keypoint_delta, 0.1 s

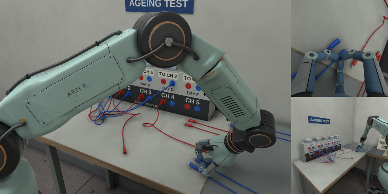R 170 540 619, -42 79 44, 35 -30 89, 10, tips 0 -12 132, 12 7 132, -11 9 133. Base. Camera 546, -1 43 90, 100 3 0

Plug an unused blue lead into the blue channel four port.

R500508500503495510497500496t500504501i497498500m503495500 B500500500
